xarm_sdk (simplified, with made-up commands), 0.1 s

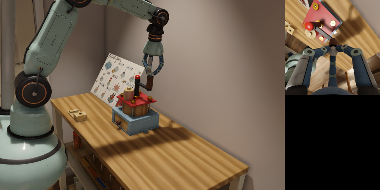R 485 -36 316, 0 10 -99, 19 -98 -10, 18, tips 0 -15 146, 16 9 146, -15 9 146. Base. Camera -203 -941 641, 54 76 -36, 82 -57 5
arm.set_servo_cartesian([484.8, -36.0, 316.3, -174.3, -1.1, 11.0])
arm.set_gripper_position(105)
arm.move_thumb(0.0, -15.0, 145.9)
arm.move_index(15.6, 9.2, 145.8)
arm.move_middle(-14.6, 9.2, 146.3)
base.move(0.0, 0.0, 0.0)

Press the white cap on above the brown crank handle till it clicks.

arm.set_servo_cartesian([484.8, -36.2, 314.0, -174.3, -1.2, 11.0])
arm.set_gripper_position(19)
arm.move_thumb(0.0, -5.1, 141.6)
arm.move_index(3.0, 3.2, 139.2)
arm.move_middle(-0.8, 1.6, 139.2)
base.move(-0.1, 0.1, 0.0)
